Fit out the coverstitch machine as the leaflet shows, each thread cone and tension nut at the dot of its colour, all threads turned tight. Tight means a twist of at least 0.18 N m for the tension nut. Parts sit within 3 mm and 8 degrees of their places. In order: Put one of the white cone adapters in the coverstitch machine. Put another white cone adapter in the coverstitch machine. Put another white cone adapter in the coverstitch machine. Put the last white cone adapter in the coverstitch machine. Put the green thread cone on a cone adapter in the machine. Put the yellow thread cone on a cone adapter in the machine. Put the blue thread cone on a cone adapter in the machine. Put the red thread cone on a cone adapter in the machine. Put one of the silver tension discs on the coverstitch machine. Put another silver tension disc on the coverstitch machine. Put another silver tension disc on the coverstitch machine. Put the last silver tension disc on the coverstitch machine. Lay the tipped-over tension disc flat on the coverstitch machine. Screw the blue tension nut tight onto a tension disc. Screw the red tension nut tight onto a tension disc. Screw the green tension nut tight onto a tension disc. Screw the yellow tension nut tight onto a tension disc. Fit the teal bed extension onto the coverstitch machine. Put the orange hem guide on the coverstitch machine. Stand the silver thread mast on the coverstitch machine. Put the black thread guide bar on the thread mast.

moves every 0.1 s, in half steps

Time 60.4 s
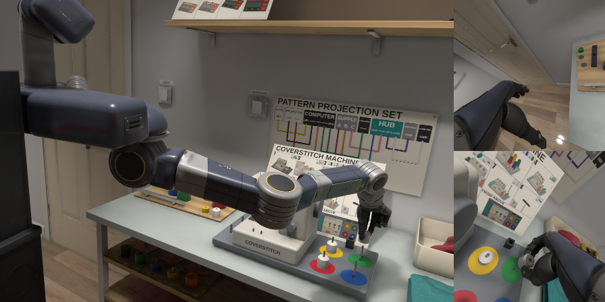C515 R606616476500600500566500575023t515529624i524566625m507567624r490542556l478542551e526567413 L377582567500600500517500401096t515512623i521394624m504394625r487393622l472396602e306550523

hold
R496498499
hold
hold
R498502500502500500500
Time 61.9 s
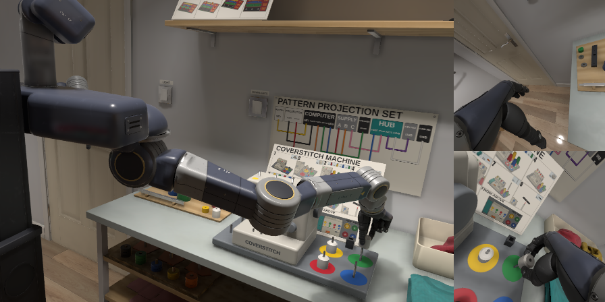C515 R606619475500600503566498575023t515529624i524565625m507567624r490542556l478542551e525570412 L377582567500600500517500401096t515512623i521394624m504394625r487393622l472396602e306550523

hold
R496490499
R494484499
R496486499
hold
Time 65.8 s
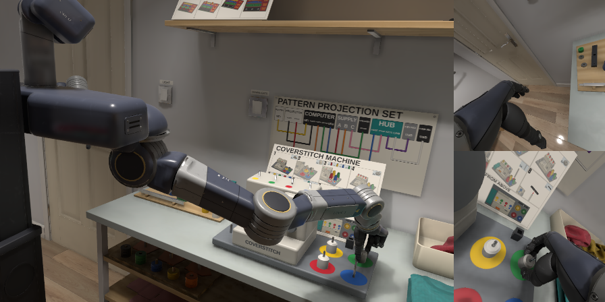C515 R605631476500600503566498575026t514526624i524566625m506568625r490543556l478542551e524576414 L377582567500600500517500401096t515512623i521394624m504394625r487393622l472396602e306550523

Rt500496500i500504500m500504500
Rt500493500i500507500m500506500r500498504l501498502
Rt501494500i500506501r500499504l500499503
Ri499505501r500498507l501498506
R498494500l500499503
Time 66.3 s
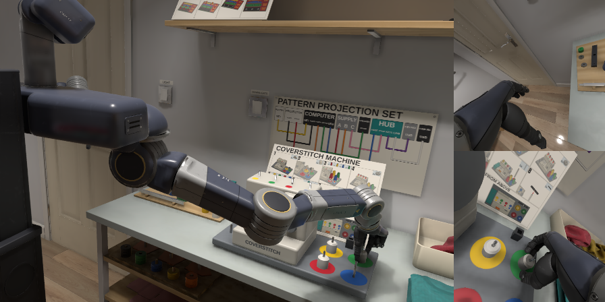C515 R606631476500600503566498575039t514520624i524573625m506574625r490541559l478541553e524576414 L377582567500600500517500401096t515512623i521394624m504394625r487393622l472396602e306550523

R498480502r500500504l501498503
R498462508t500501500r500500502l501499503e508474500
R498450520r500500502
R496448536l500500502
R493448560r500500502
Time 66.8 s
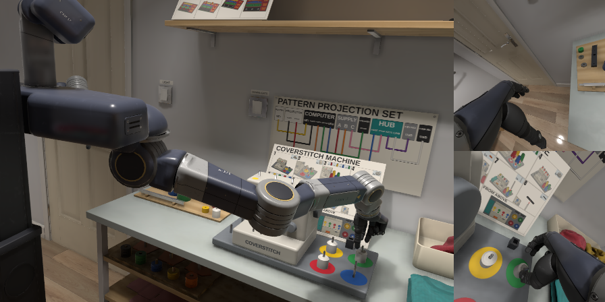C515 R605622481500600503566498575040t515520624i523575626m506574625r490541565l479539559e525571415 L377582567500600500517500401096t515512623i521394624m504394625r487393622l472396602e306550523

R491450580
R481460594500496500500
R472468598498492500500
R462476598498488500500e501478560
R453480594500486500500
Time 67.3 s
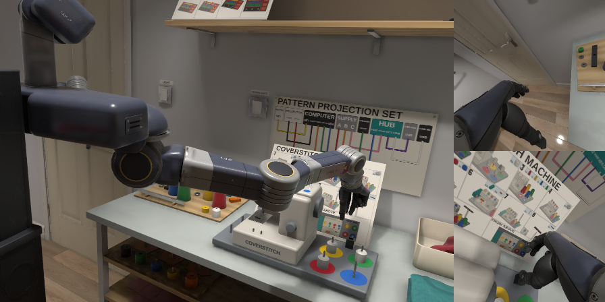C515 R600612506499600502561499579040t515520624i523575626m506574625r490541566l479539559e528564431 L377582567500600500517500401096t515512623i521394624m504394625r487393622l472396602e306550523

R440486585500484500500
R427488578500482498500
R419490570500482498500t500499500
R412492563498482500500e499496514
R406494555498480500500e500492508
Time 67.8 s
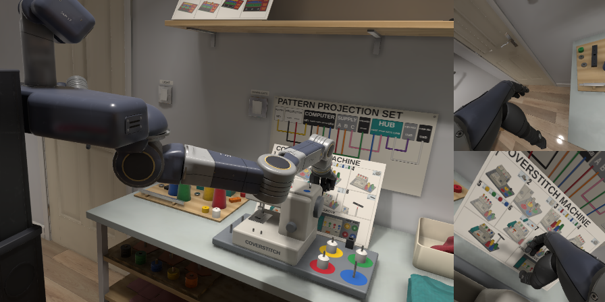C515 R580609528500600501547499588041t515519624i523575626m506574625r490541566l479539559e528563438 L377582567500600500517500401096t515512623i521394624m504394625r487393622l472396602e306550523

R403494548500480500500e501496506
R401496542500482500500
R397496539498484500500
R396498534498486502500
R397498532500488502500e498496516
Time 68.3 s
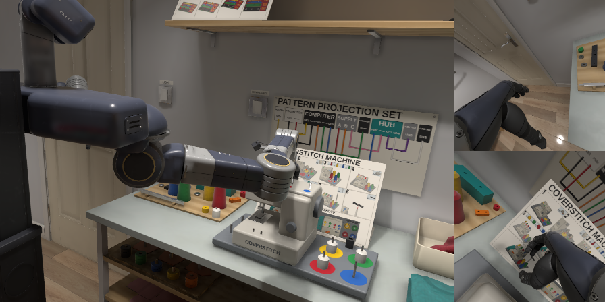C515 R552609540500600500532500595041t515519624i523575626m506574625r490541566l479539559e527563439 L377582567500600500517500401096t515512623i521394624m504394625r487393622l472396602e306550523

R397498530500492500500e498490516
R395498530500496500500e497490522
R395504528e495494530
R396508526e494494536
R400524517
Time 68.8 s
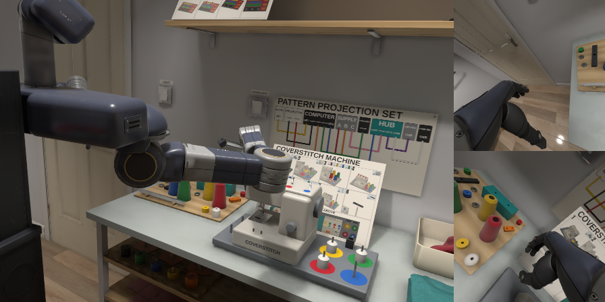C515 R523610548500600500528500596041t515519624i523575626m506574625r490541566l479539559e527561445 L377582567500600500517500401096t515512623i521394624m504394625r487393622l472396602e306550523

R406540508
R410548499
R418552492e492522517
R439546490
R464536494
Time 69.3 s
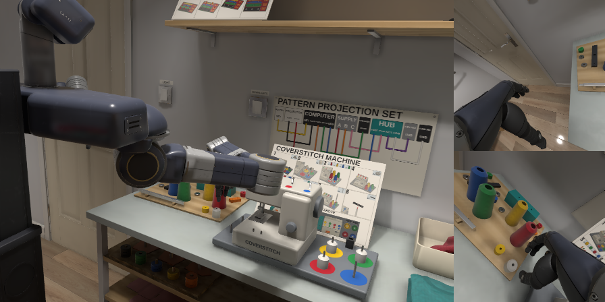C515 R500622548500600500528500596041t515519624i523575626m506574625r490541566l479539559e524566451 L377582567500600500517500401096t515512623i521394624m504394625r487393622l472396602e306550523

R484520497
R497506497
R498500498
hold
hold
R500498498
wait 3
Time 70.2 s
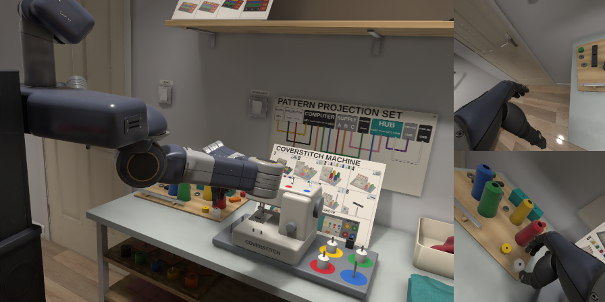C515 R498625548500600500528500596041t515519624i523575626m506574625r490541566l479539559e524568451 L377582567500600500517500401096t515512623i521394624m504394625r487393622l472396602e306550523

R498522498
R497544497t500504500i500495500m500496500
R496550499t500512500i500487500m500488500
R498544500e493520503
R498526498t500509500i500494500m500495500
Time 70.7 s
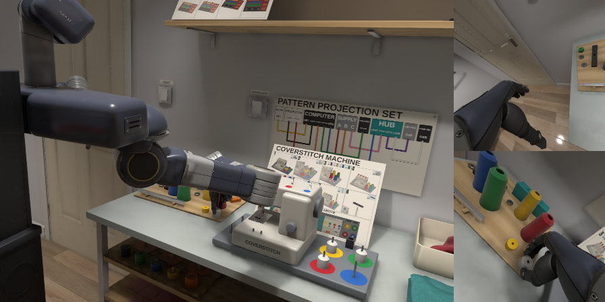C515 R497635548500600500528501596025t515526624i524565626m506566626r490541566l479539559e523574451 L377582567500600500517500401096t515512623i521394624m504394625r487393622l472396602e306550523

Rt500502499i500499499
Rt501508497i499497498m500496498r500500498l500501499
Rt501514496i499493498m500492497r500500497l501500497
Rm500493497
Rt501510498i500496499m500495498r500500497l501501497
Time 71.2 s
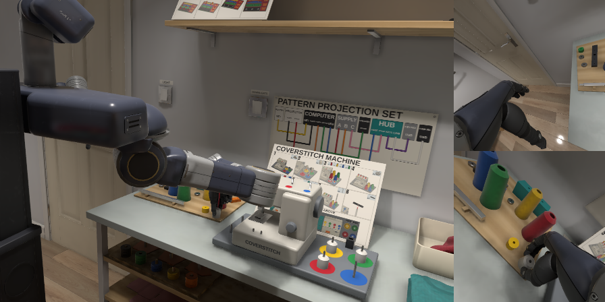C515 R497636548500600500528500596023t515527624i524563625m507566625r490541564l479539557e522574451 L377582567500600500517500401096t515512623i521394624m504394625r487393622l472396602e306550523

Rt501512497i499495499m499494498r500500497l501501497
Rt501514496i499494498
R501496496t501510498i499496499m500495499r500500497l500500498
R501476494t501511497i499495499m500494498l500500498
R504450493t500510498i499496499m500494498r499500497l500500498
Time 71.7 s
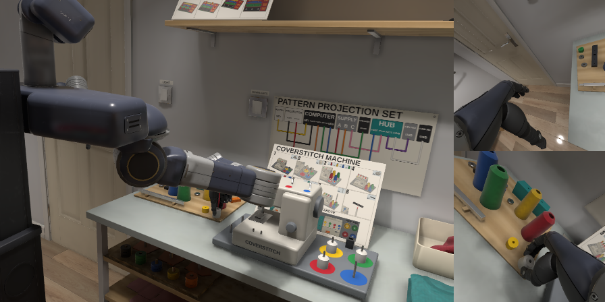C515 R498636548500600499528501596023t515527624i524564625m506566625r491541560l479540554e523573451 L377582567500600500517500401096t515512623i521394624m504394625r487393622l472396602e306550523

R508424483l500501498e513460488
R512406472r500501498e518448475
R518402463t500511497l500501499e518446463
R524404458t501513496i500494498m500493497r500501499e516448456
R527408453t501514496r499501499l500501499e513454450
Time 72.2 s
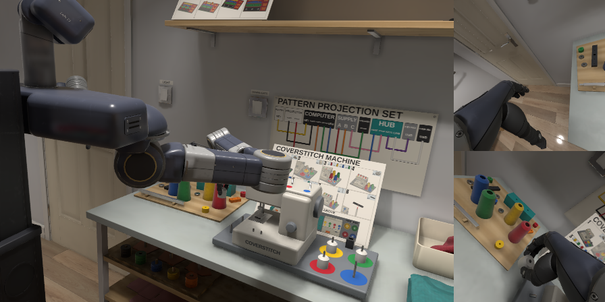C515 R502610540500600500528500596023t515528624i523564625m506566625r490541557l479541551e527560442 L377582567500600500517500401096t515512623i521394624m504394625r487393622l472396602e306550523

R528412447t501515496i499493498m500492497e510458447
R531414441r500501499e505464442 Le502502502
R536418438r500501499e501464439
R539426435
R542430431
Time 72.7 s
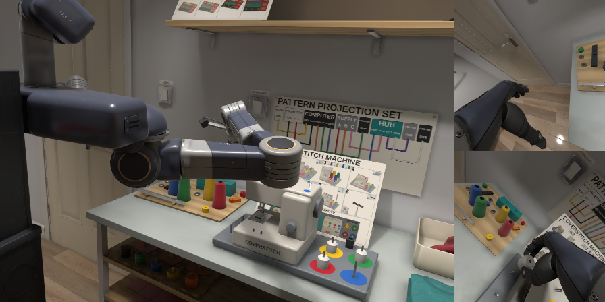C515 R512587524500600500528500596022t515528624i524563625m506566625r490543556l478542550e528550425 L377582567500600500517500401096t515512623i521394624m504394625r487393622l472396602e306550523

R549440427
R556450424e487494430
R562460424e484500433
R568470423t500512497i499495499m500493498e482508435
R574482426t500509498i499496499m500495498e482518443
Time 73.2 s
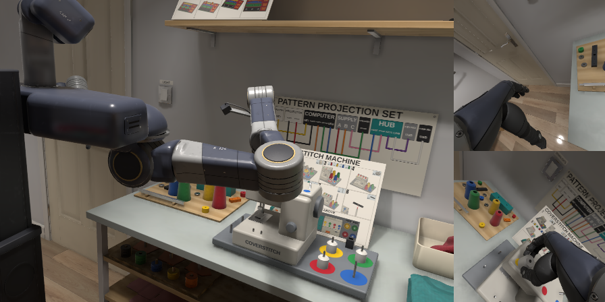C515 R528574503500600500528500596022t515528624i524564625m506566625r490543556l478542550e524550405 L377582567500600500517500401096t515512623i521394624m504394625r487393622l472396602e307550523

R577490429e482522451
R581496432e484520462
R583502432i500496499e487518468
R584508435e489514477
R583516439t500511497e490518481
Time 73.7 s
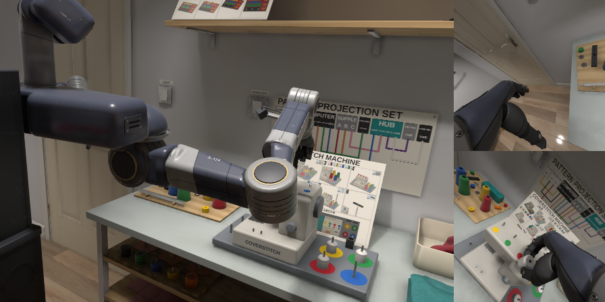C515 R551574484500600500528500596023t515527624i524564625m506566625r490543556l478542550e520555394 L377582567500600500517500401096t515512623i521394624m504394625r487393622l472396602e307550523

R583522439t500513497i499495499m500493498e494522490
R581530440t500514496i499494498e497518495
R578538442t501515496m499492497e498520500
R574546445t501516496i499492498m499490497e501520504
R569556448e501524506
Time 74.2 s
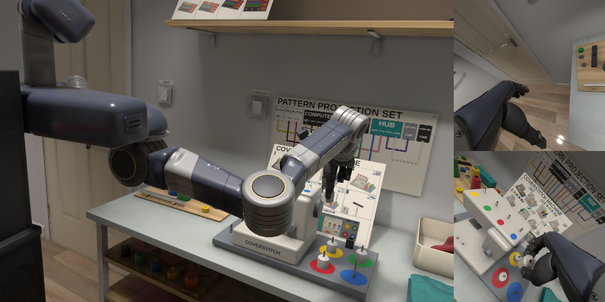C515 R574584468499600500528500596022t515528624i524563625m506566625r490543556l478542550e519561393 L377582567500600500517500401096t515512623i521394624m504394625r487393622l472396602e307550523

R565564449e504526511
R557570453e505524513
R550578458e503530515
R540584466e503530515
R531584472
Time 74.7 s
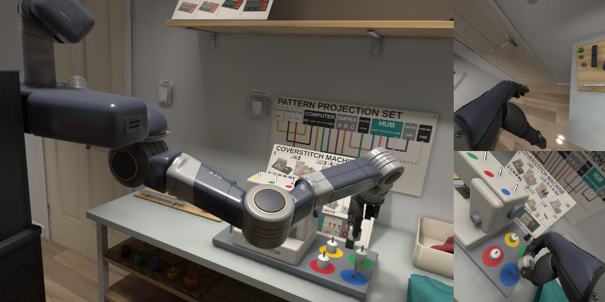C515 R590605456499600500528500596022t515528624i524563625m506566625r490543556l478542550e519569396 L377582567500600500517500401096t515512623i521394624m504394625r487393622l472396602e307550523

R518568482
R506548493t501514496i499494498m500492497
R500522498t501513497i499495499
Rt501512497m500493497
hold
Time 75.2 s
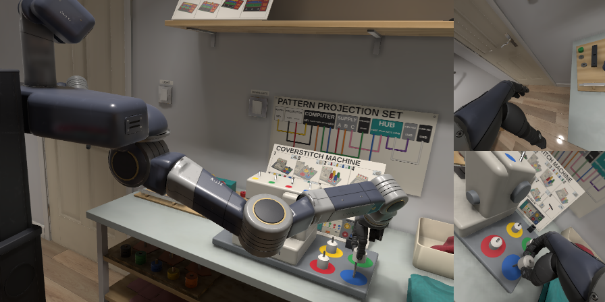C515 R593617454500600500528500596022t515527624i524563626m506566625r490543556l478542550e519574398 L377582567500600500517500401096t515512623i521394624m504394625r487393622l472396602e307550523

hold
R496498499
R496502501
R496506501
R495508503
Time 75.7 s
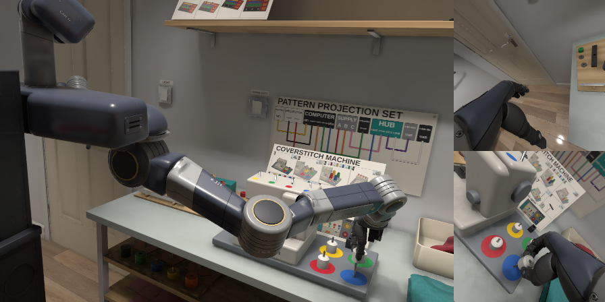C515 R593617454500600500528500596022t515527624i524563626m506566625r490543556l478542550e519574398 L377582567500600500517500401096t515512623i521394624m504394625r487393622l472396602e307550523

R496508501
R498508500
R498508500
hold
hold
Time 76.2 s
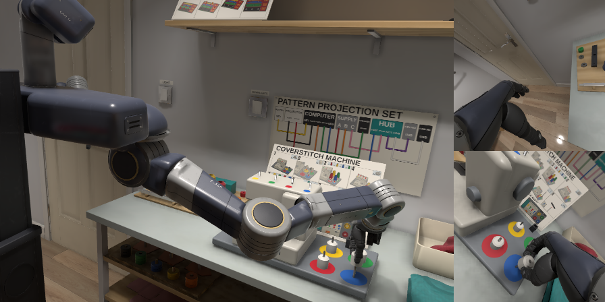C515 R593620455500600500528500596022t515527624i524563626m506566625r490543556l478542550e518576398 L377582567500600500517500401096t515512623i521394624m504394625r487393622l472396602e307550523

hold
R498512498
R498526498
R498532500
R498532500
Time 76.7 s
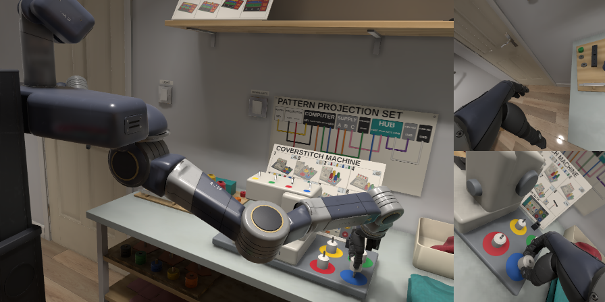C515 R593625455500600500528500596022t515527624i524563626m506566625r490543556l478542550e518578399 L377582567500600500517500401096t515512623i521394624m504394625r487393622l472396602e307550523

R498528500
R496522499t500509498i499496499m500495498
R496512499t500503499i500499499m500498499
R498504498t500499500i500501500m500501500
Rt500498500i500502500m500502500e502494498
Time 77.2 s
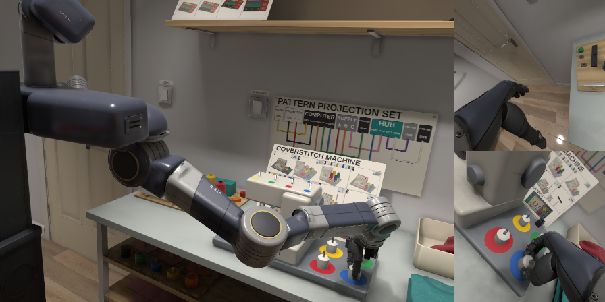C515 R593631455500600500528500596024t515526624i524563626m506566625r490543556l478542550e517581400 L377582567500600500517500401096t515512623i521394624m504394625r487393622l472396602e307550523

R498498500t500497500i500504500m500503500
Rt500496500i500505500m500504500
Rt500493500i500510500m500507500r500500503l500498503
Rt500495500r500499504l500499503
Rr500498507l501498506
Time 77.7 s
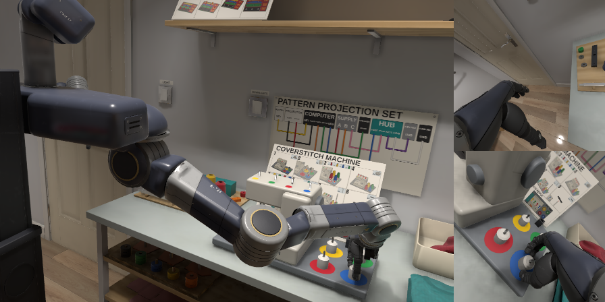C515 R593631455500600500528500596039t515520624i524573626m506574625r490542558l478540553e518580400 L377582567500600500517500401096t515512623i521394624m504394625r487393622l472396602e307550523

Rr500499504l501499503
R498494500r500501504l500500502
R498474502r500500502l500500502
R498450508t500496500i500503500m500504500r500500502
R498426518t500494500i500506500m500507500
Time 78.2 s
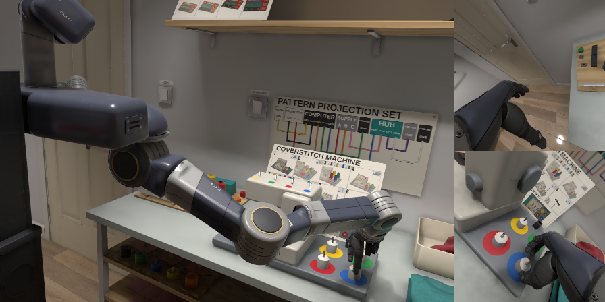C515 R593627455500600500528500596042t515519624i524575626m506575625r490542564l478540557e518578399 L377582567500600500517500401096t515512623i521394624m504394625r487393622l472396602e307550523

R497408532m500506500r500499501l500500502e519454508
R496404544r500499501e519450515
R493410552e521454523
R489414561r500500501e520456529
R485418566r500500501e519456533
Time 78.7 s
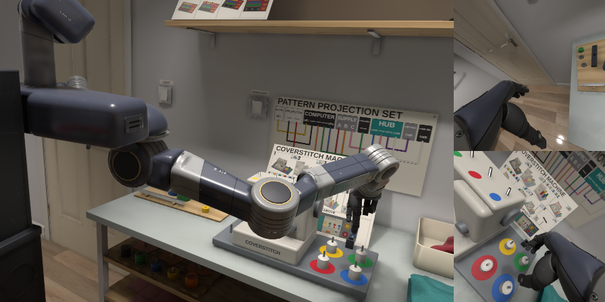C515 R592601469500600499528501596054t515513624i524581626m506581625r490540565l478539559e523566404 L377582567500600500517500401096t515512623i521394624m504394625r487393622l472396602e307550523

R478424571e515458532
R471430576
R464438580
R456446580
R447456581
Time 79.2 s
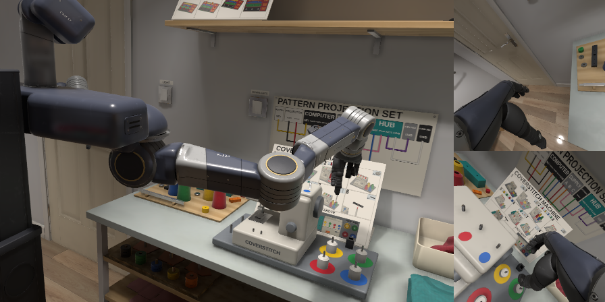C515 R585584488500600499528501596054t515513624i524581626m506581625r490540566l478540559e527556413 L377582567500600500517500401096t515512623i521394624m504394625r487393622l472396602e307550523

R440468579e506482530
R434476577e504484528
R428484576502498500500e504484528
R424490573
R421496571
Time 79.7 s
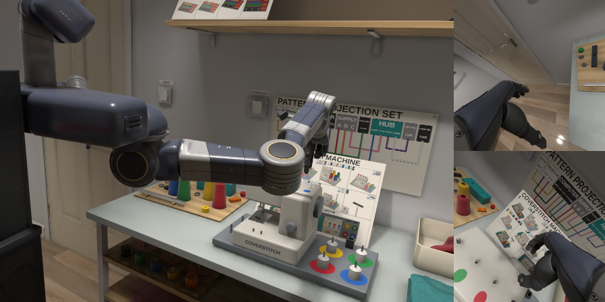C515 R565577512500600500528500596054t515513624i524581626m506581625r490540566l478540559e528551421 L377582567500600500517500401096t515512623i521394624m504394625r487393622l472396602e307550523

R419504568
R418504566e502492537
R416508565e501486543
R416512563
R417514561
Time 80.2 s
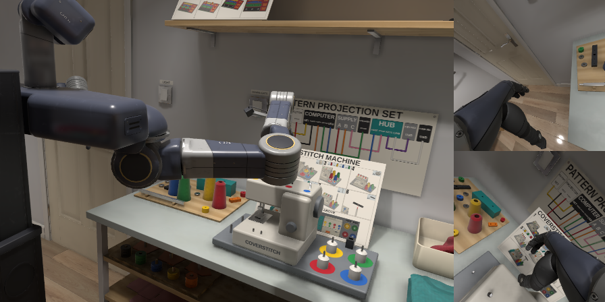C515 R542580531500600500528500596054t515513624i524581626m506581625r490540566l478540559e528550432 L377582567500600500517500401096t515512623i521394624m504394625r487393622l472396602e307551523

R417516561
R415520559e493492558
R414520557e490492561
R414522557e487494561
R414526557 Le500498500
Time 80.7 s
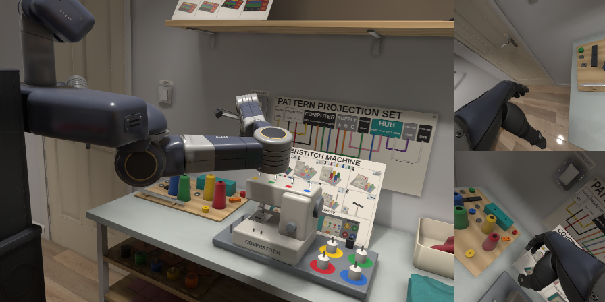C515 R521584547500600500528500596054t515513624i524581626m506581625r490540566l478540559e526549447 L377582567500600500517500401096t515512623i521394624m504394625r487393622l472396602e306550523

R416526555
R416526555
R415530553
R415526553
R415526553
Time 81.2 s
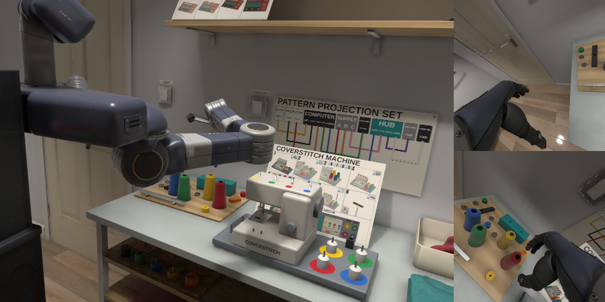C515 R495593564500600500527500596054t515513624i524581626m506581625r490540566l478540559e519550466 L377582567500600500517500401096t515512623i521394624m504394625r487393622l472396602e306550523

R415526553e451506575
R415528553e445500572
R417528553
R419530552
R426534545
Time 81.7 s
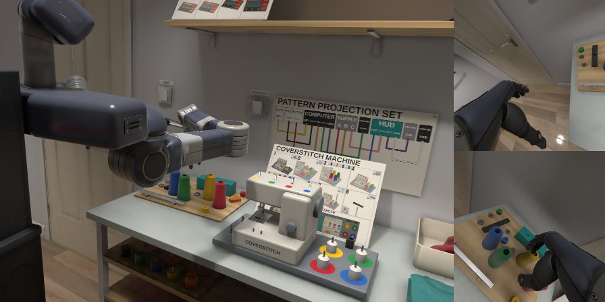C515 R471602580500600500527500596054t515513624i524581626m506581625r490540566l478540559e503553485 L377582567500600500517500401096t515512623i521394624m504394625r487393622l472396602e306550523

R448536531
R469530518
R487518505
R498504500
hold
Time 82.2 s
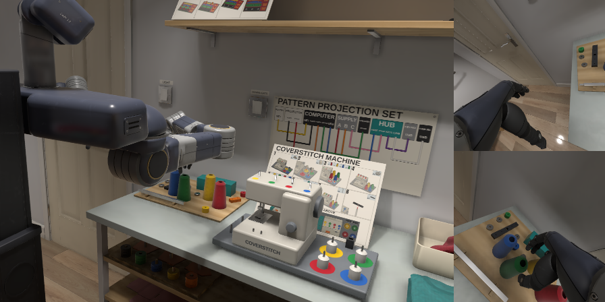C515 R462609585500600500528500596054t515513624i524581626m506581625r490540566l478540559e496556491 L377582567500600500517500401096t515512623i521394624m504394625r487393622l472396602e306550523

hold
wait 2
R503498497
Re497494503
R503500497
hold
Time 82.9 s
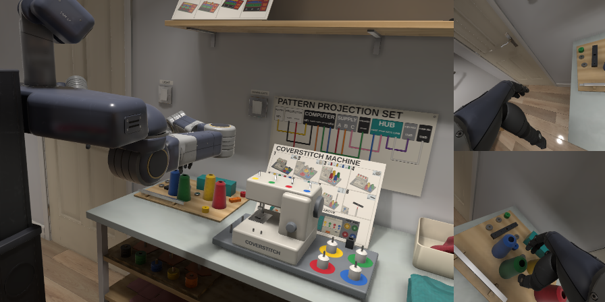C515 R463608585500600500527500596054t515513624i524581626m506581625r490540566l478540559e496556491 L377582567500600500517500401096t515512623i521394624m504394625r487393622l472396602e306550523

hold
hold
R501520496
R501542496t500504500i500496500m500496500
R500550498t500512500i500488500m500488500
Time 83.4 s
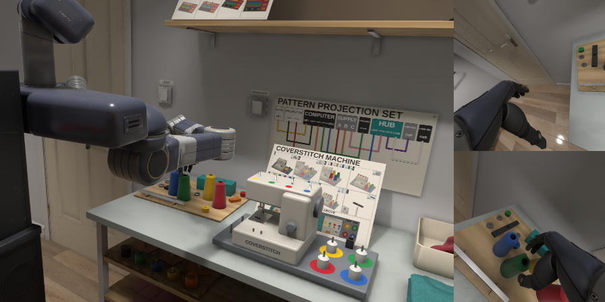C515 R463613585500600500527500596053t515513624i524580626m506581625r490540566l478540559e496558491 L377582567500600500517500401096t515512623i521394624m504394625r487393622l472396602e306550523

R500544498t500512500i500488500m500488500
R501526496t500504499i499498499m500498499
Rt501509498i499497498m500498498r500500498l501500499
Rt502518496i499494498m500494497r500500497l501500497
Rt502521495i499490498m500490497
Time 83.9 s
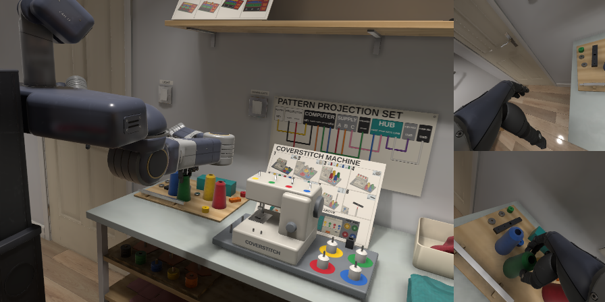C515 R463619585500600500527500596037t515522624i524573625m506574624r490540565l479540559e496562491 L377582567500600500517500401096t515512623i521394624m504394625r487393622l472396602e306550523

Rt501519495r500500497
Rt501520495i498488498m500488497r500500497l501500498
Rl501501498
Rr500500497l500501498
R501496496
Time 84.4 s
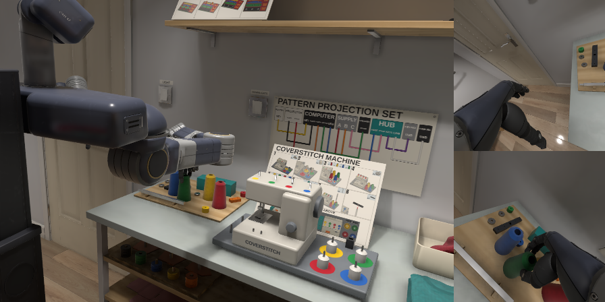C515 R463619585500600500528500596035t515523624i524571625m507573624r490540561l479540554e496562491 L377582567500600500517500401096t515512623i521394624m504394625r487393622l472396602e306550523

R503476495i499490498r500501497l500500498e502486500
R510450490t501517496i499491498m499491498e511470494
R523426479500502500500t501514497i499493499m499493499r500501498l500501498e524460485
R536412465t501515497m500492498r499501498l500501498e535458473
R549412455500504500500t501518496i499491498m500491497e543460462
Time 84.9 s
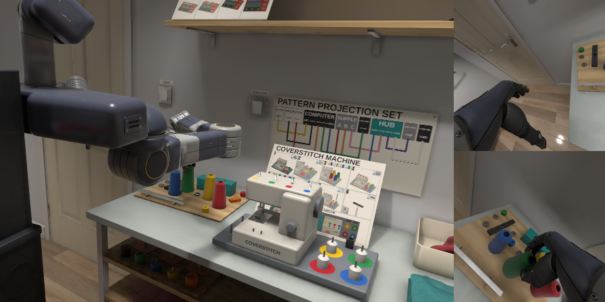C515 R468605581500600500528500596035t515522624i524572625m506573625r490541557l478541552e501553487 L377582567500600500517500401096t515512623i521394624m504394625r487393622l472396602e306550523

R558420449500506500500t502520495i499490498m500490497r500501499e544462457
R565428447500506500500t502521495m500489497r500502499e546468449
R567432445498506500500e543470446
R572436444498508502500e539472445
R576442445500508500500e535476444
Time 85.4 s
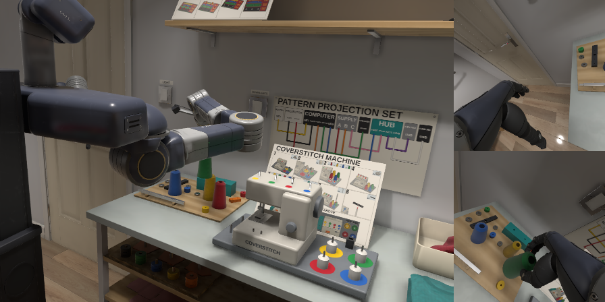C515 R484587568500600500534500594035t515523624i524571625m506573625r490543556l478541551e514544472 L377582567500600500517500401096t515512623i521394624m504394625r487393622l472396602e306550523

R582448446500508500500e534482440
R585452449500508500500e529488445
R590458452500510500500e524488448
R594468455498510500500
R597474458498510500500e516516463
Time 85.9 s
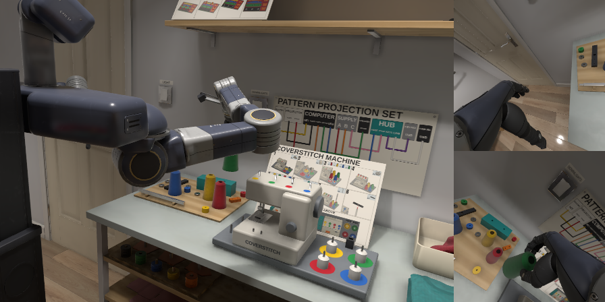C515 R508574555500600500542500591035t515523624i524572625m506573625r490543556l478541551e522540456 L377582567500600500517500401096t515512623i521394624m504394625r487393622l472396602e306550523

R599480460500510500500e516524467
R599486460500510500500e514516466
R598486456500510500500e511504461
R594484447500510500500e510498457
R587478441500510498500
